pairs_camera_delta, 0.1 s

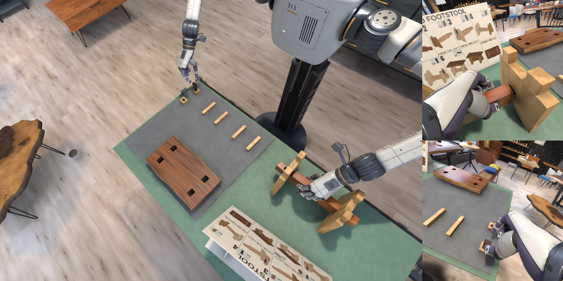R -93 -319 1112, 34 65 68, -71 65 -26, 18, tips 15 23 125, 15 69 125, 6 44 74, -10 40 66, -21 39 59. L 355 162 839, -23 13 96, 73 -63 26, 24, tips 15 -27 124, 20 -66 125, 4 -65 125, -14 -64 121, -28 -63 109. Base. Camera 946, -10 -46 -88

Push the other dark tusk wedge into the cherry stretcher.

R: position x=+2 y=+7 z=+14 rotation rx=+0.1 ry=+0.3 rz=+0.1 grip=+1 thumb thumb_x=+0 thumb_y=+0 thumb_z=+0 index index_x=+0 index_y=-1 index_z=+0 middle middle_x=+0 middle_y=+0 middle_z=+0 ring ring_x=+0 ring_y=+1 ring_z=-1 little little_x=+0 little_y=+0 little_z=+0 | L: position x=+0 y=+0 z=-1 rotation rx=+0.0 ry=+0.0 rz=-0.2 grip=-15 thumb thumb_x=+3 thumb_y=-39 thumb_z=-18 index index_x=+0 index_y=+21 index_z=-8 middle middle_x=+0 middle_y=+11 middle_z=-4 ring ring_x=+1 ring_y=+7 ring_z=-3 little little_x=+1 little_y=+3 little_z=-1 | base forward=+0 left=+0 turn_left=+0.0
